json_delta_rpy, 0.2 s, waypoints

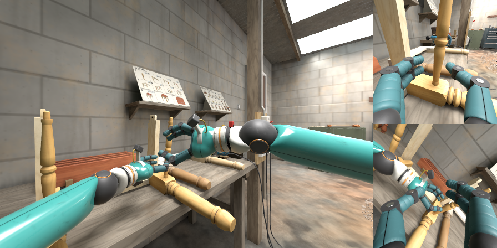R 560 -139 902, 77 62 -14, 50 -45 74, 42, tips 0 -30 146, 12 29 146, -12 29 147. L 709 -153 813, 67 -75 1, -74 -67 -7, 41, tips 0 30 145, 12 -29 147, -12 -29 147. Base. Head -23 0. Camera 175 -35 960, 92 -40 0, -40 -92 0

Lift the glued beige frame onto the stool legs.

{"right": {"position": {"x": -0.1, "y": 0.2, "z": 0.2}, "thumb": {"thumb_x": 0.0, "thumb_y": 0.6, "thumb_z": 0.0}, "index": {"index_x": 0.0, "index_y": -0.5, "index_z": -0.1}, "middle": {"middle_x": 0.0, "middle_y": 0.2, "middle_z": 0.0}}, "left": {"position": {"x": -13.8, "y": 13.5, "z": 0.0}, "rotation": {"roll": -0.1, "pitch": 0.0, "yaw": -0.2}, "thumb": {"thumb_x": 0.0, "thumb_y": -0.3, "thumb_z": -0.1}, "index": {"index_x": 0.0, "index_y": 0.4, "index_z": -0.1}, "middle": {"middle_x": 0.0, "middle_y": -0.2, "middle_z": 0.0}}, "head": {"pan": 0.1, "tilt": 0.0}}
